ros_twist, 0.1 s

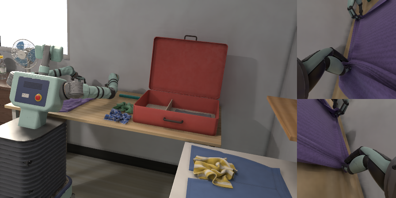R 779 -219 22, 25 0 -97, 68 71 18, 0, tips 13 37 103, 15 48 105, 4 48 105. L 776 47 33, 25 0 -97, -69 70 -18, 0, tips 12 -37 102, 15 -49 105, 3 -47 104. Base. Camera -1438 -1118 748, 92 22 -31, 26 -96 8

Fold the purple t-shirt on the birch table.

right_twist: {linear: {x: 0.000, y: 0.000, z: 0.000}, angular: {x: 0.00, y: 0.00, z: 0.00}}
right_gripper: {position: 0.000}
right_thumb: {thumb_x: 0.000, thumb_y: 0.000, thumb_z: 0.000}
right_index: {index_x: 0.000, index_y: 0.000, index_z: 0.000}
right_middle: {middle_x: 0.000, middle_y: 0.000, middle_z: 0.000}
left_twist: {linear: {x: 0.003, y: -0.023, z: -0.024}, angular: {x: 0.00, y: 0.00, z: 0.00}}
left_gripper: {position: 0.000}
left_thumb: {thumb_x: 0.000, thumb_y: 0.000, thumb_z: 0.000}
left_index: {index_x: 0.000, index_y: 0.000, index_z: 0.000}
left_middle: {middle_x: 0.000, middle_y: 0.000, middle_z: 0.000}
cmd_vel: {linear: {x: 0.000, y: 0.000}, angular: {z: 0.00}}
